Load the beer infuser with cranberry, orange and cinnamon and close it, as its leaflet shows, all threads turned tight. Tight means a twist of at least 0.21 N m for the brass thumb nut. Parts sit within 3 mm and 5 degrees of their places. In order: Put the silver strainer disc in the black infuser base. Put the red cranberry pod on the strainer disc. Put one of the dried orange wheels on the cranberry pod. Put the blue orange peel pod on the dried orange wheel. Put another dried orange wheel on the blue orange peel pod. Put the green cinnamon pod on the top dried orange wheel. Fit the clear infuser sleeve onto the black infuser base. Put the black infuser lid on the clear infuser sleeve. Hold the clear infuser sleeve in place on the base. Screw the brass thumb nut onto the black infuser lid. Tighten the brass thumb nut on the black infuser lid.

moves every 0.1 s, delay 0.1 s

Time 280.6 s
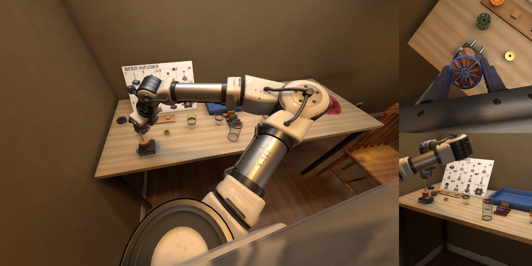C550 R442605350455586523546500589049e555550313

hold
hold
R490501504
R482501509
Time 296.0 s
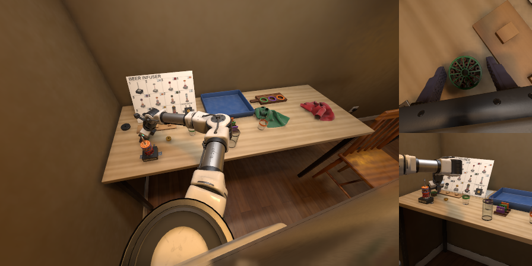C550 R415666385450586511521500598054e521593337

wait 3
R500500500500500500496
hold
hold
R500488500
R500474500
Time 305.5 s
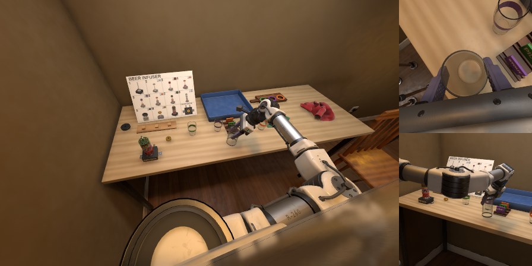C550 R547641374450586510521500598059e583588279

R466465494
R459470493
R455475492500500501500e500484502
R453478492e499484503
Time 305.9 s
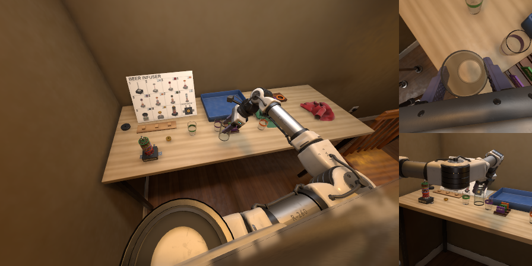C550 R532629372450586511521500598059e584582279

R452480492
R451482492
R451484492
R451484492
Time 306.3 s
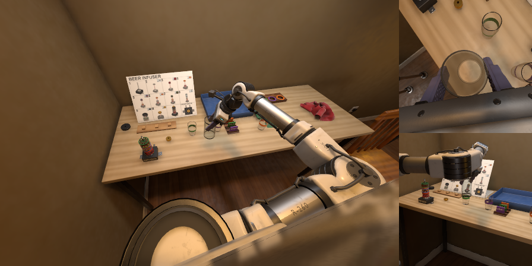C550 R509620368450586511521500598059e582574283

R450484492
R451485491
R451485491
R451484492
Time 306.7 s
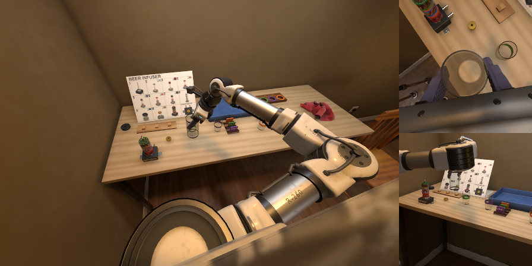C550 R490614364450586511521500598059e578569290

R450484492
R451485491
R451486491
R450486491
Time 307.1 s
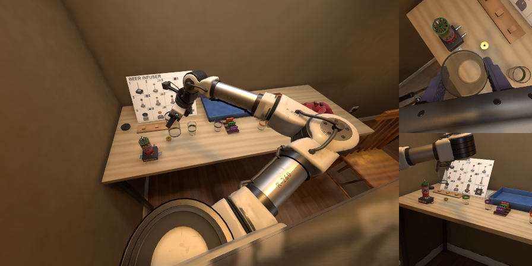C550 R468607361450586511521500598059e571561300

R449488491
R449492491
R450498492
R453505492
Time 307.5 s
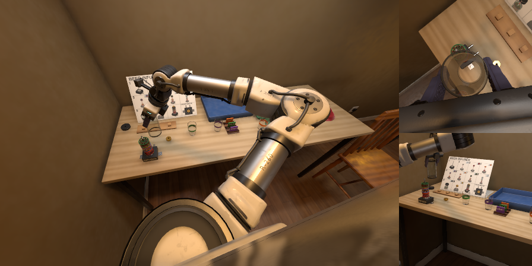C550 R446603357450586511521500598059e558554312

R464514494
R477521496
R489521498
R497516499
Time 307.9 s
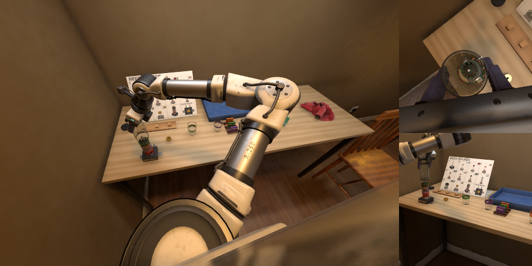C550 R432611355450586511521500598059e546552321

R500509500e501500500
hold
hold
hold
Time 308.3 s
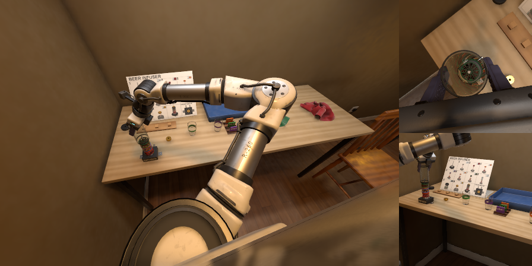C550 R431614355450586511521500598059e546552321

hold
R501501499
R501503499
R500505500
R500505500
R500505500
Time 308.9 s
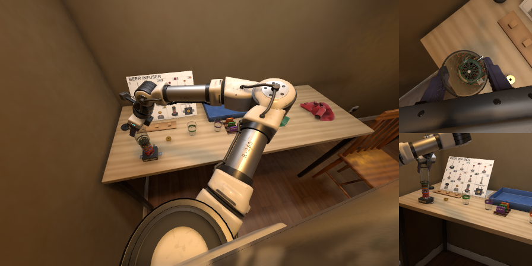C550 R432615354450586511521500598059e546553322

R500505500
R500505500
R500505500
R500505500
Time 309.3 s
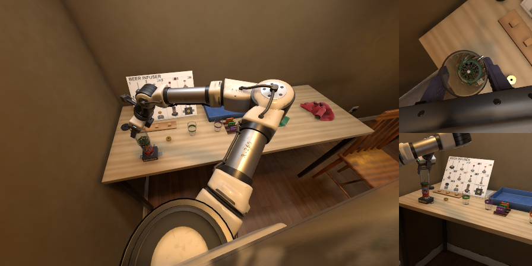C550 R432618354450586511521500598059e546554322

R500505500
R500505500
R500506500
R500506500
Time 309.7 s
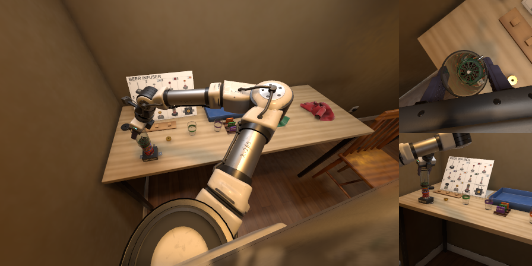C550 R432620354450586511521500598059e546555322

R500505500
R501505500
R501505500
R500505500
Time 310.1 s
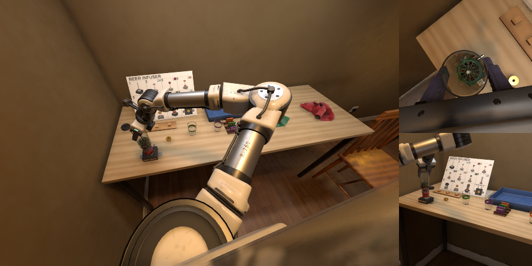C550 R432622354450586511521500598059e546555323

R500505500
R500505500
R500505500
R500505500
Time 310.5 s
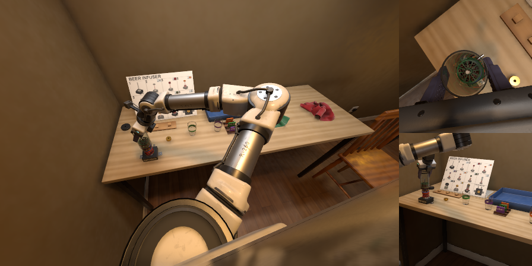C550 R432625354450586511521500598059e546556323

R500505500
R500506500
R500506500
R500505500
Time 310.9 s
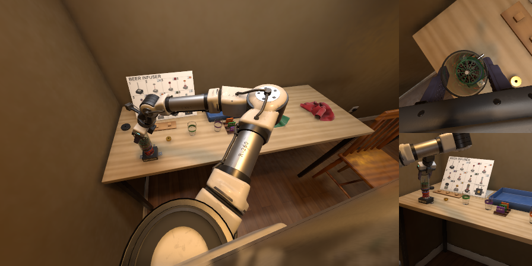C550 R432628354450586511521500598059e545558324

R500504500
R500505500
R500506500
R500506500
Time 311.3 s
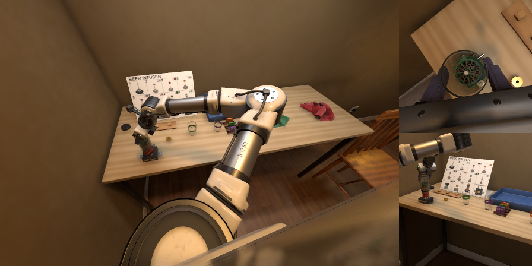C550 R432630354450586511521500598059e545559324

R500505500
R500505500
R500505500
R500505500
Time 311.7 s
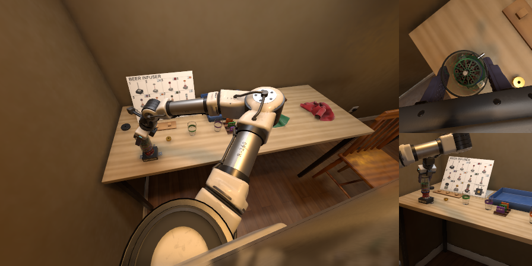C550 R432632354450586511521500598059e545560325

R501505500
R501505500
R500505500
R500505500
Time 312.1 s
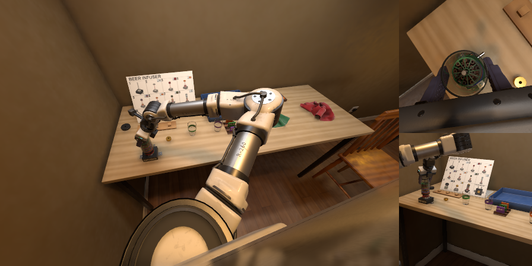C550 R432634354450586511521500598059e545561325

R500505500
R500505500
R500505500
R500506500
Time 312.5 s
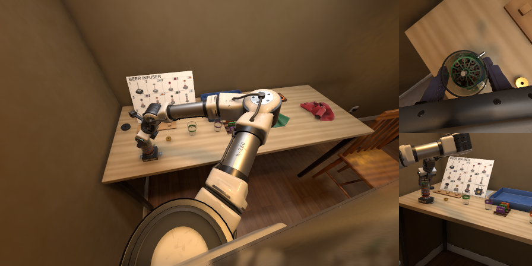C550 R432637354450586511521500598059e544562325

R500506500
R500505500
R500505500
R500505500
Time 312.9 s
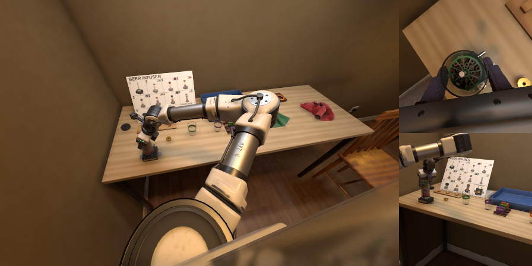C550 R432639354450586511521500598059e544563326

R500505500
R501505500
R501504500
R500503500
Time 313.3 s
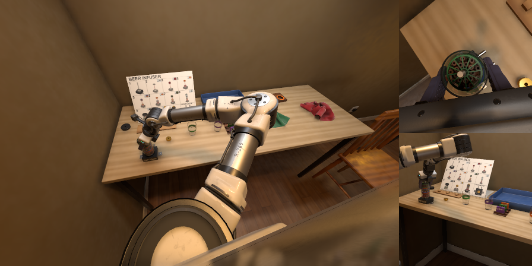C550 R432641354450586511521500598059e544564326

hold
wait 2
R500501500500500500519
hold
hold
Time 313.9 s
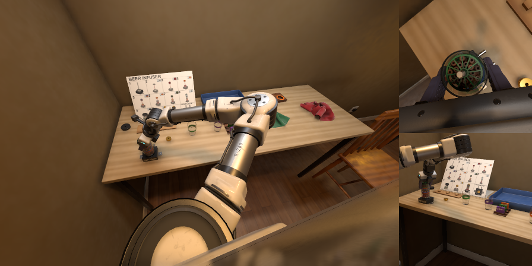C550 R432642354450586511521500598059e544565326

R500500500
hold
hold
R500493500
R500482500
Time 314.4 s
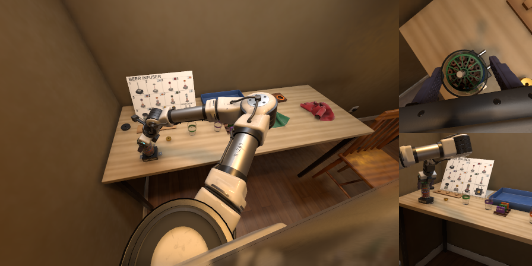C550 R432642354450586511521500598078e544564326

R498470502500500500504
R494461506
R484465516500501500500
R472481527500503500500
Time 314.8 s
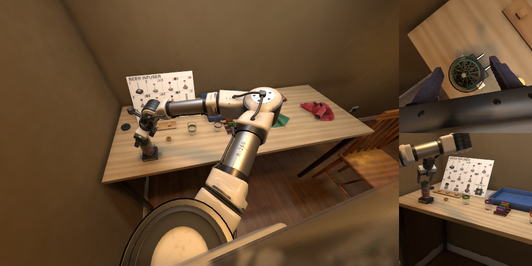C550 R430628357450586511521500598082e542558326

R464498535500504500500
R462509537500505500500
R463515537500506501500
R464518536501506501500
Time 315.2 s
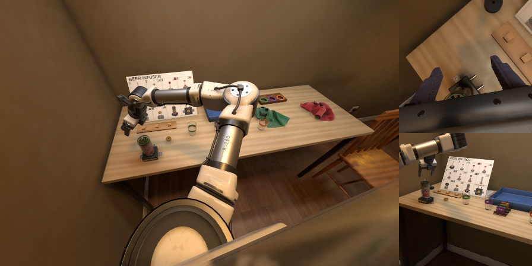C550 R415628371451586514528501596082e524562335

R464520536501506500500
R464522536500507500500
R465523535500507500500
R466524535501506500500
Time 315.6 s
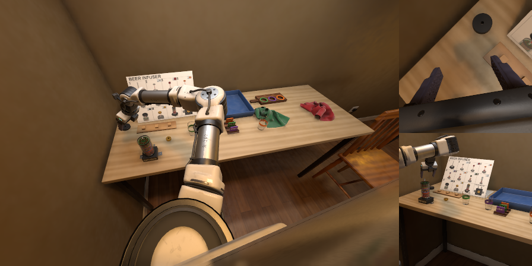C550 R399636387452586518536501593082e504570340

R466524535501506500500
R466526534501505500500
R470526531501504500500
R475524526501503500500
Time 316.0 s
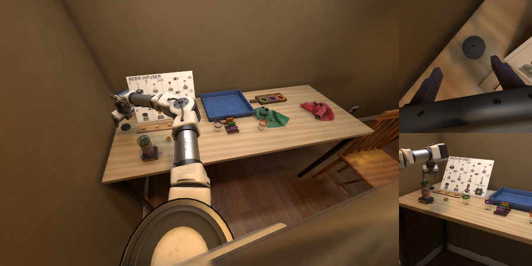C550 R386645400454586521543501590082e487579340

R483521518501502500500
R490518510
R496513506
hold
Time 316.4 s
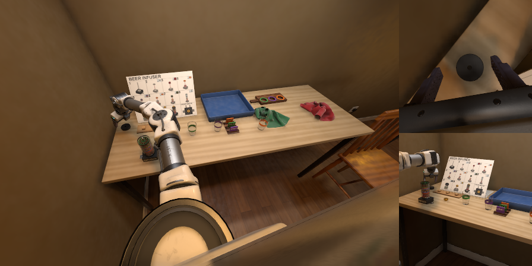C550 R378654408454586522545501589082e471588336

hold
R500500500
hold
R500505500
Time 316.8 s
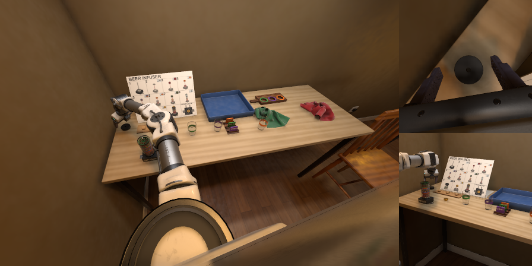C550 R377656409454586523545500589082e470589336

R500512500
R500517501
R500520501
R500518501
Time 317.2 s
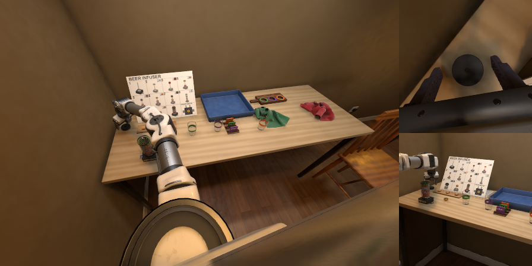C550 R377661409454586523545500589082e468592335

R500514501
R500508500500501500474
R500503500
hold
